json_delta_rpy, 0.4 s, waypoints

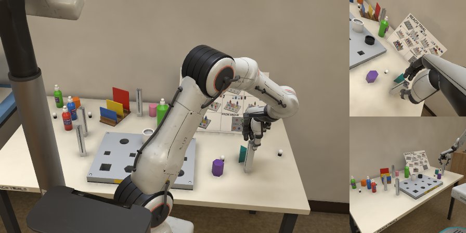R 627 -226 921, 1 -1 -100, 90 44 0, 41, tips 21 34 177, 34 95 179, 9 98 178, -14 57 94, -30 55 84. Base. Camera -478 -236 1736, 80 24 -56, 30 -95 2

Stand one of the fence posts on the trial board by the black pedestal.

{"arm": {"position": {"x": 0.7, "y": -0.2, "z": -16.1}, "rotation": {"roll": -0.1, "pitch": -0.1, "yaw": 0.0}, "grip": 0.16, "thumb": {"thumb_x": 0.1, "thumb_y": 9.4, "thumb_z": 0.0}, "index": {"index_x": 0.0, "index_y": -12.6, "index_z": -0.3}, "middle": {"middle_x": 0.0, "middle_y": -10.1, "middle_z": 0.0}, "ring": {"ring_x": -0.1, "ring_y": -0.7, "ring_z": -0.6}, "little": {"little_x": -0.3, "little_y": 0.8, "little_z": -0.7}}}
